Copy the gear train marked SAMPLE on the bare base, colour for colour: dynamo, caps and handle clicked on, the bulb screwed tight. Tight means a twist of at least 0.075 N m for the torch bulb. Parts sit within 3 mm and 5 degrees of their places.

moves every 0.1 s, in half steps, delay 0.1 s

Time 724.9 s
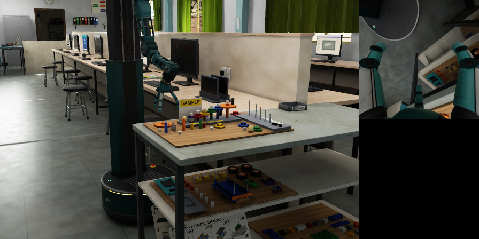C515 R476615782500600500568500427148t500416653i573542653m427542653e452531818

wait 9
R503498498499496498500
R525492487498480489500t500506500i495497500m505497500
R550484475496456477500t500512500i490494500m510494500
R581468461492424467500i490494500m510494500
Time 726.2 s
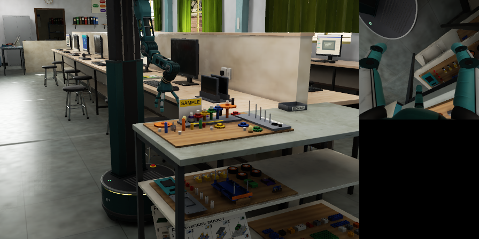C515 R481613779508600499578493438140t500422653i568539653m432539653e453531817

R598454458490402464500t500509500i491495500m509495500
R587452467490406471500t500506500i491495500m509495500
R562460479490422483500t500505500i491495500m509495500
R546464487490432487500t500505500i491495500m509495500
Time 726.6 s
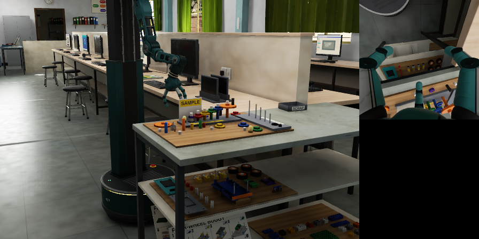C515 R499604772527596504596473497115t500432653i556532653m444532653e456530817

R544464488491434489500t500507500i491495500m509495500
R539464488490434494500t500508500i491495500m510495500
R534462487487432498500t500508500i490494500m510494500
R528460488487434501500t500508500i490494500m510494500
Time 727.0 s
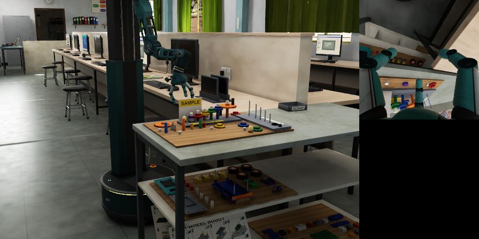C515 R507596770527596511585471543093t500441653i546526653m455526653e459529816

R526460489488434503500t500508500i490494496m510494495
R522460487485436506500t500508500i490494490m510494490
R518458483483436510500t500508500i490494487m510494486
R515458482482438513500t500511495i490494487m510494488
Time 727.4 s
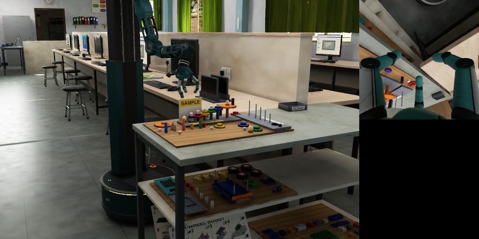C515 R511588767517598511557480580066t500450653i532519644m468518644e461529817

R515456479483438515500t500512491i491495492m509495493
R514454477480440517500t500512488i497498496m503498497
R512454477480444517500t500512488i497498499m503498499
R505470485487464513500t500510492
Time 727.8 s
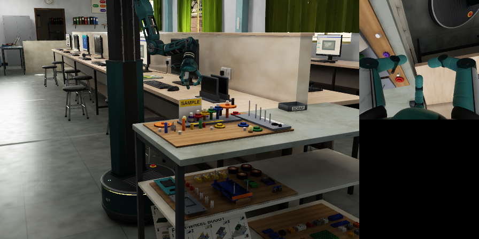C515 R514579762503600502519497598045t500466641i525515636m475514637e463528817

Rt500506498i497498499m503498498
Rt500502503i490494495m511494495
Rt500495501i499500500m501500500
Rt500499497
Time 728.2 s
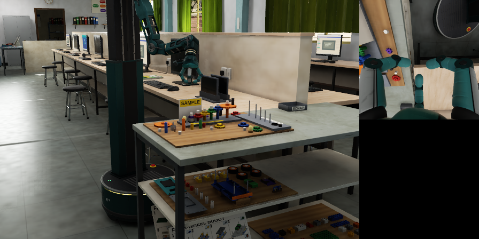C515 R514577761500600500514500599031t500471640i519511634m482510634e463528817

Rt500504497i503502503m496502503 B502500499
Rt500505498i503501501m497502501 B509500493
R500500500t500503500 B522500483
B536499472
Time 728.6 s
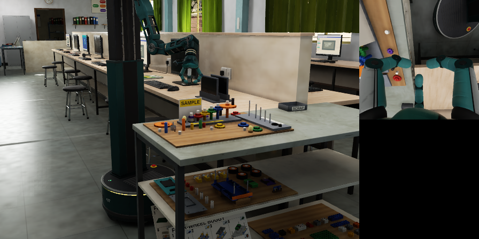C515 R514577757500600500516500599036t500473637i523513636m477513636e465528813

R504504491 B548498462
B557498455
B563497452
B565497450
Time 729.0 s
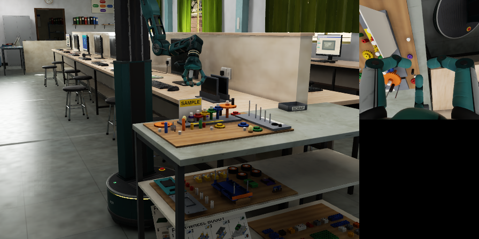C515 R517577729500600500528500596037t500473637i523513636m477513636e475528792

B564497450
B560497455
B552498460
B542499469
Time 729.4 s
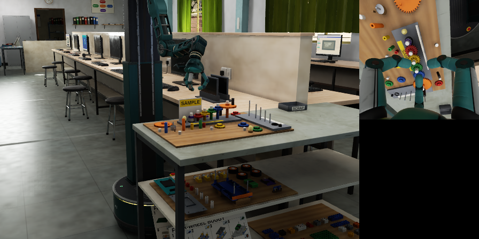C515 R516577699500600501540499592037t500473637i523513636m477513636e483528767

B529499479
B515500488
R498496508
hold
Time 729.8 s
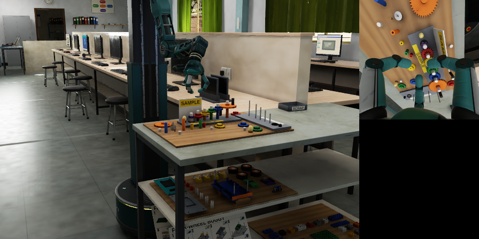C515 R515578689500600501544499590037t500473637i523513636m477513636e485528759

hold
hold
hold
hold
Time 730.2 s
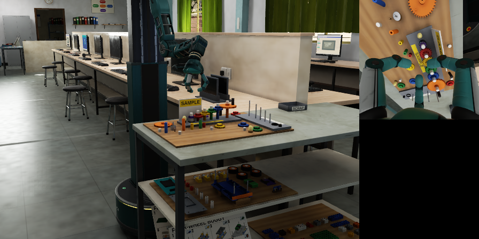C515 R515577690500600500544500590037t500473637i523513636m477513636e484528759

hold
hold
hold
hold
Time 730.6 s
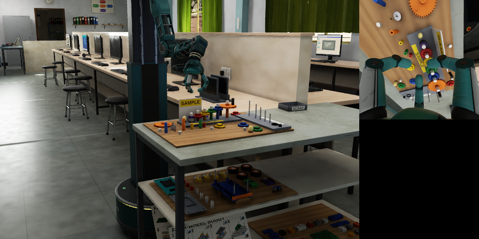C515 R515577690500600500544500590037t500473637i523513636m477513636e484528759

R511502522500504500500
R522502548500510500500
R533510576500516500500
R540516590500518500500
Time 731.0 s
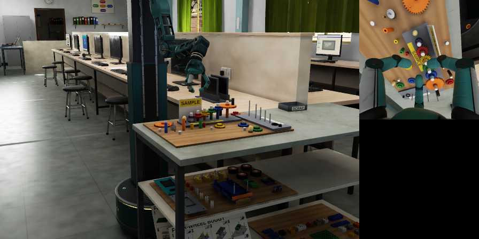C515 R519578698501600500550500587037t500473637i523513636m477513636e484529763

R541524596501518502500
R542526594501518502500
R541530592503520501500
R541532588502518499500
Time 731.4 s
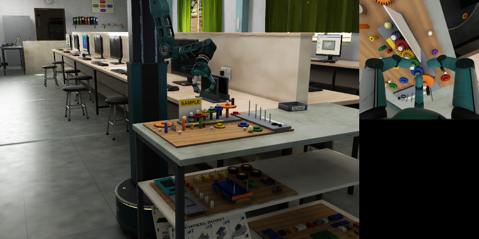C515 R528583718500600499561501579037t500473637i523513636m477513636e485531770

R533532576502516499500
R525528557502512499500
R514516531
R506506510
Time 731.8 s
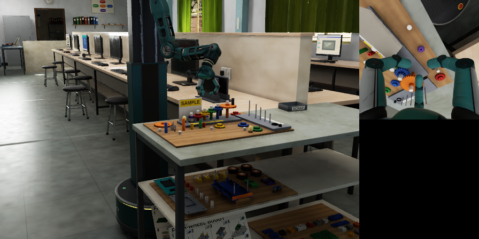C515 R533589730500600500567500574037t500473637i523513636m477513636e486531773

hold
hold
hold
R500508500e500508500
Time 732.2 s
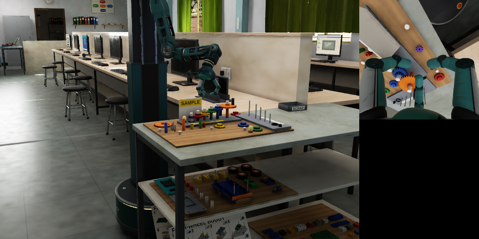C515 R533589730500600500567500574037t500473637i523513636m477513636e486531773

R500522500e500524500
R498540501e500538500
R500552500e500544500
R500554500e500544500
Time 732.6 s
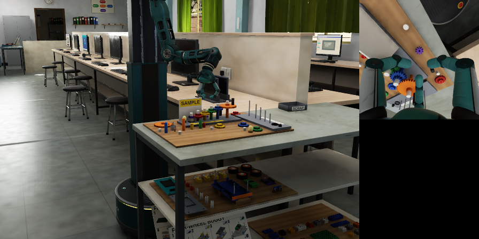C515 R533596730500600500567500574037t500473637i523513636m477513636e486537773

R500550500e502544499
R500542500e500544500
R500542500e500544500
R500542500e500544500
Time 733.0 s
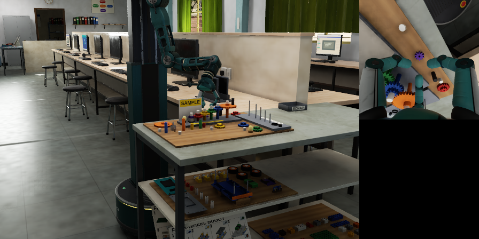C515 R533606730500600500567500574037t500473637i523513636m477513636e486546773

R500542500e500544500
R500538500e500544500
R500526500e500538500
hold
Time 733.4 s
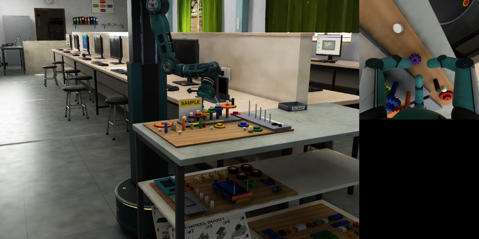C515 R533614730500600500567500574037t500473637i523513636m477513636e486555773

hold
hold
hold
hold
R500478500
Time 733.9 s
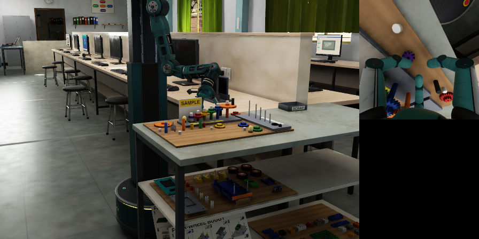C515 R533614730500600500567500574037t500473637i523513636m477513636e486555773

R496458498
R487468489494506494500
R474496480489512490500
R473522479489514490500
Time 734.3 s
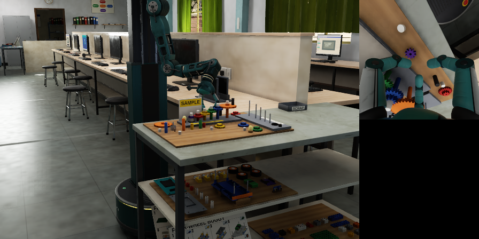C515 R532608729503600498569500572037t500473637i523513636m477513636e483556774

R480532482491510493500
R489524490495506496500
R495510496
hold
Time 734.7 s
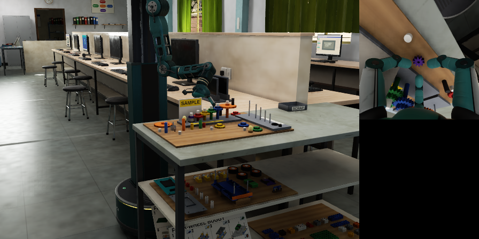C515 R528613726507599493574500568037t500473637i523513636m477513636e480557775

hold
R500506500
R502512499
R503516501
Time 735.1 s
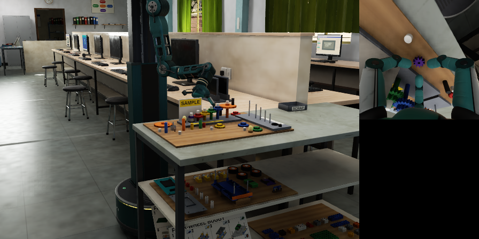C515 R528614726507599493574500568037t500473637i523513636m477513636e480557775

R501516502
R500516500
R500516500t500503500i498499500m502499500
R500518500t500505500i496498500m504498500
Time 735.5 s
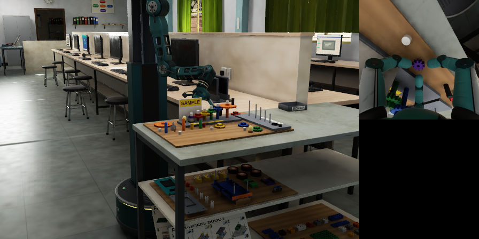C515 R528617726507599493574500568037t500473637i523513636m477513636e480557775

R500518500
R498512501t500504500i496498500m504498500
Ri496498500m504498500
R499506498t500499499i499500500m500500501
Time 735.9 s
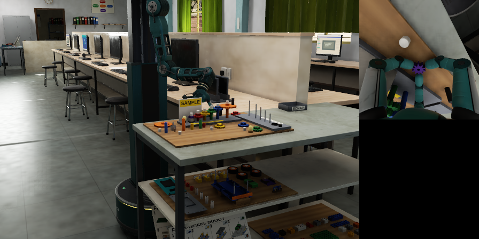C515 R528619726507599492574500568027t500479637i519511636m481511636e480557775

Rt500500498i498499499m503498498
Rt500503497i495497497m505497496
R499500498499500498500t500505497i493496496m507496495
R499474498495500496500t500504498m505497497
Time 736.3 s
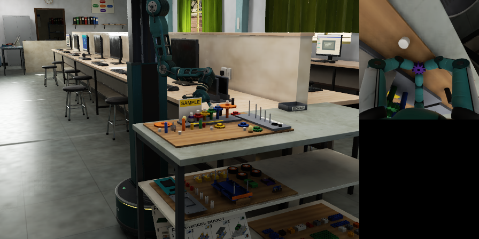C515 R528620726507599492574500568025t500479635i518510635m482510635e480557775

R500442500489500490500t500505498i494496497m506496497
R498412501486500485500
R495396503485500483500
R497390502488500488500
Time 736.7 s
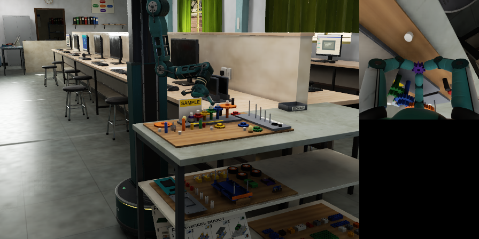C515 R528606725515598485574499568024t500479636i517510635m482510635e474557778

R501392497
R499410479498492501500
R498434457498484504500
R491464431497474507500
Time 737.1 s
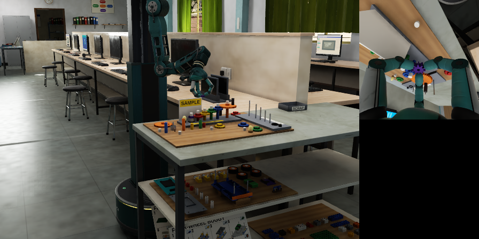C515 R528586723519596481571500570024t500479636i517510635m483510635e478557776

R489486411495466508500
R485504402493462509500
R487512401492462510500
R488520402493462509500
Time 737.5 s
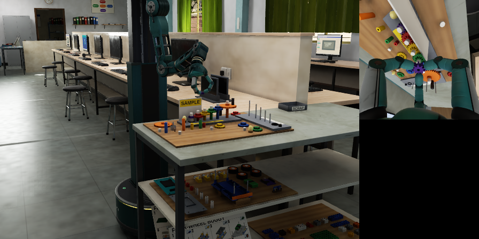C515 R525584705518597483552505585024t500479636i517510635m483510635e480556770

R490524401493462509500
R489530399492462507500
R487534401494462506500i494495496m505496497
R488538402494462506500i494495496m505496497
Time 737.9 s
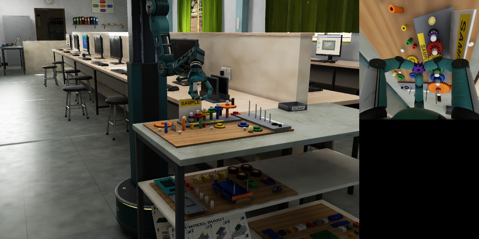C515 R523589685516597484527511596024t500479636i517510635m483510635e482554761

R487542401494462506500i494495496m505496497
R488552402494462506500i494495496m505496497
R488558407496464505500i494495496m505496497
R493564425506470506500i494495496m505495497
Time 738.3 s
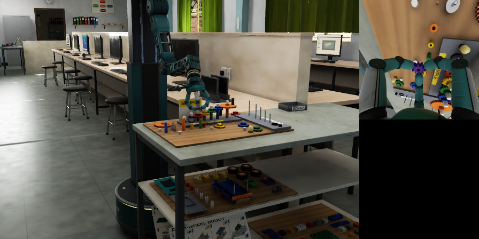C515 R520599665516598486499514599024t500479636i517510635m482510635e483549748

R495568445516478507500i494495496m505495497
R498570466519488508500i494495496m505495497
R501570486516494507500i494495496m505495497
R502550499509498504500i494495496m505495497
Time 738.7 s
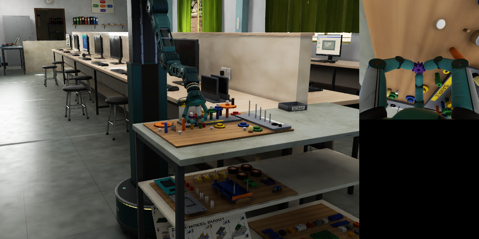C515 R519613654512599499485503599024t500479636i517510635m483510635e487539731

Ri495495496m505495497
Ri495494496m505495497
R501500502i495494496m505495497
Ri495494496m505495497
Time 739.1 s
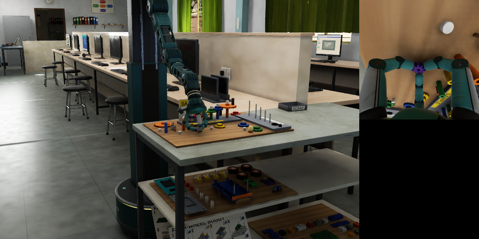C515 R519617655511599501485500599024t500479636i517510635m483510635e488537729

Ri495494496m505495496
R500484500i495494496m505495496
R500464500i495494496m505495496
R499460503501514497500i495494496m505495497
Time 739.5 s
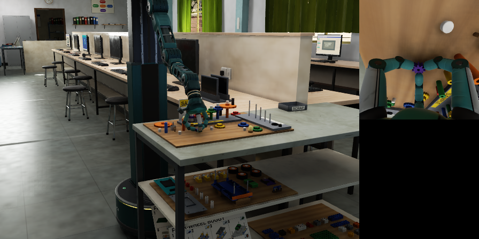C515 R519615654511599501485500599024t500479636i517510635m483510635e487539731

R499474503501534495500i495494496m505495497
R499490503506554490500i495494496m505495497
R500494500506566487500i495494496m505495496
R502500499506562487500i495494496m505495496
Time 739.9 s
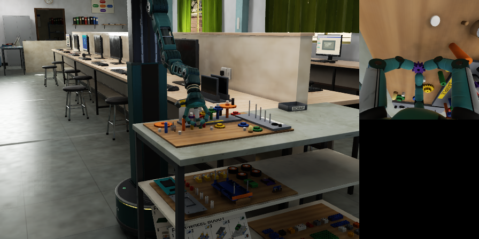C515 R519610655516599500512498599024t500479636i517510635m483510635e488540733

R501512502506548490500i495494496m504495496
R500528500504528495500i495494496m504495496
R500542500i495494496m504495497
R503536501500502500500i495494496m504495497
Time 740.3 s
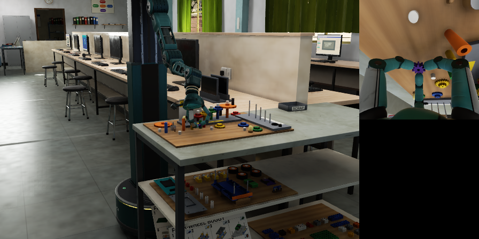C515 R519614655522598497541494591024t500479636i517510635m482510635e489538731

R503518501i495494496m504495497
R500504500i495494496m504495497
Ri495494496m504495497
Ri495494496m504495497
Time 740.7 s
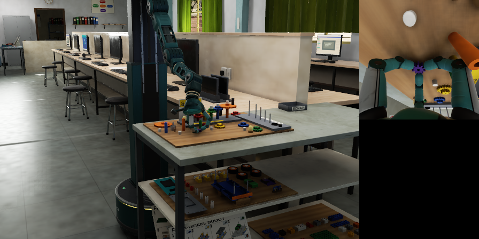C515 R519618655522598497541494591024t500479636i517510635m482510635e490537730

R498504501i495494496m504495497
R500508500499500503500i496494497m504495498
R500510500t500502499i498497499m502498499
Rt500499500i501500500m499500500
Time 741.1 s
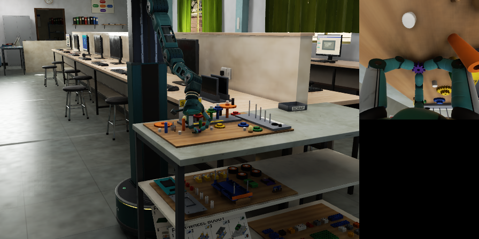C515 R519619655521598497541495591024t500479636i517510635m483510635e490537729

R500504500
Rt500498500i502501500m498501500
Rt500497500i503502500m497501500
Rt500496500i504502500m497502500
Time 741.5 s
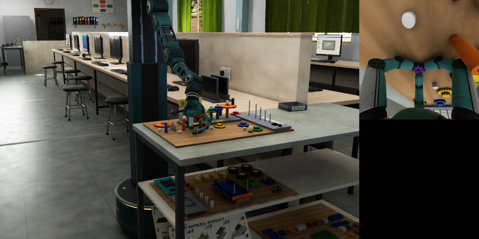C515 R519619655520598496541495591027t500477636i518510635m481511635e491536729

Ri504502501
Ri504502501
R498492501i504502502
R498470501i504502502
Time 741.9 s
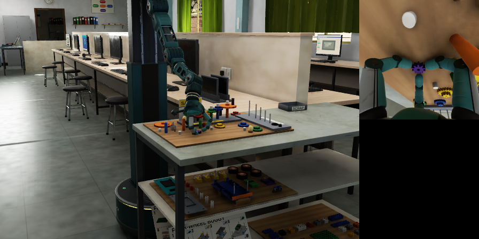C515 R519619655520598497541495591033t500474636i520512634m479512635e490537729

R500444500t500501500m499501501
R498430501501502502500t500504499i498499499m502499499
R490432511504510502500t500503500i498499500m501499501
R468450528507528503500m501499500
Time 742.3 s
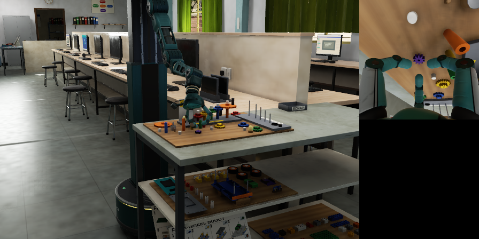C515 R518608655520598497542495591033t500476636i523513636m479512635e489540734

R444470547510546506500t500499501i501500501m499500501
R428486559512560509500t500499500i499500500m501500500
R420494564513568511500t500502499i496498498m504498498
R419502567513570511500t500499500i500500501m500500501
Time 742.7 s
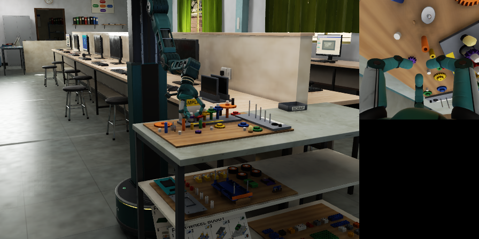C515 R507602665515599497570492571032t500476636i522512636m480512636e485546741

R419508567511572510500t500502499i498499499m502499499
R419514567509570511500t500500501i500500501m498501501
R418518565509570511500t500500501
R420526564507568512500i500500501m499501501
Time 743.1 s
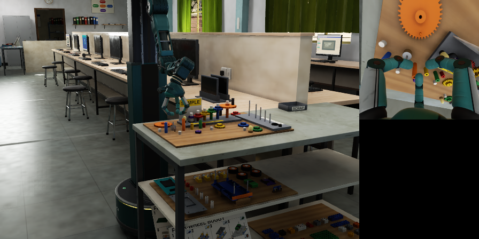C515 R490603679507600498596494528029t500477636i520511636m481511635e480550748

R429532556504562511500
R450540541503544510500
R472536524503524505500
R489522509
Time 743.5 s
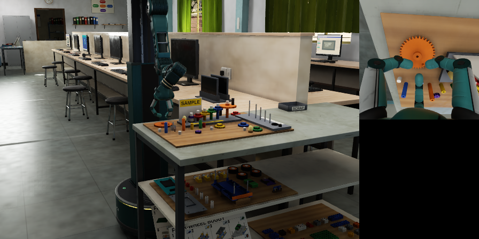C515 R478610690501600499600499491030t500477637i520512637m480512636e477552752

R497508502
hold
hold
R500516500500502500500
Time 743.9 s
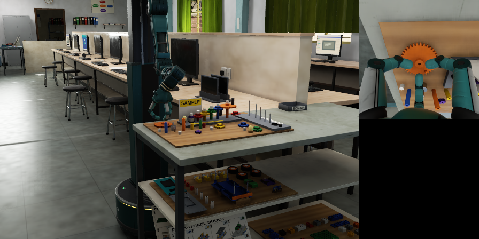C515 R477612690500600500599500489030t500477637i520512637m480512636e477552752

R500532500t500503500i498499500m502499500
R500532500t500505500i496497500m504498500
R502520499t500505500
R500510500t500504500i496497500m504498500
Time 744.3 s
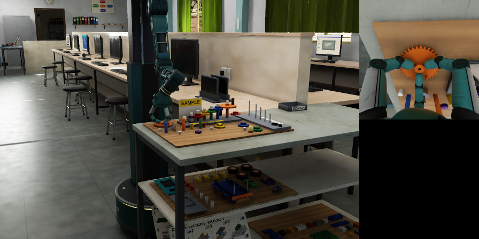C515 R477617690500600500599500488023t500481637i517510637m483510636e477552751

Rt500504500i496498500m504498500
R500502500t500500499i498499499m502499499
Rt500502497i495497496m505497496
Rt500504496i492495494m508495494
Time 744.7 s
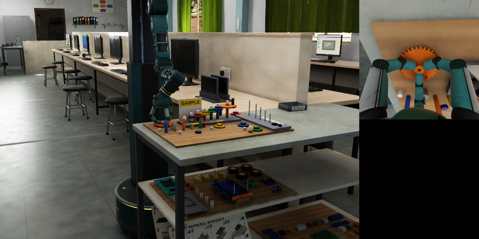C515 R477618690500600500599500488018t500483636i515509636m485509636e477552751

R500496500i492495494
R500470500t500505497i491495495m508495495
R502442499500498500500
R507434491500490500500
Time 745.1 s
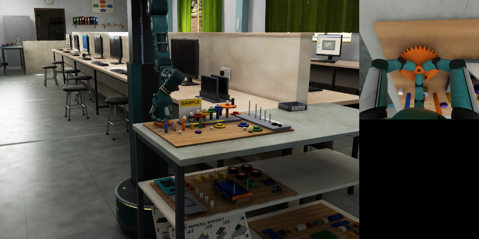C515 R477612690500600500599500488016t500484635i514508635m485508635e477552752

R518440480500478500500t500505498i492495495
R541450455500454500500
R560458434500432500500
R574464425501420502500
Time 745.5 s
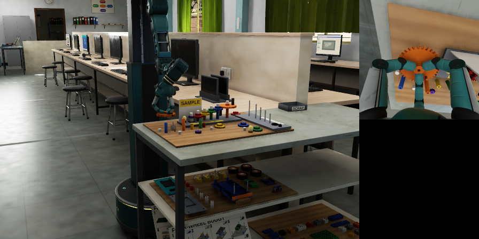C515 R484601682500600500598500518016t500484635i514508635m485509635e480550747

R581466426500416500500
R586466430499416498500
R588468433499418498500
R593470437497420499500
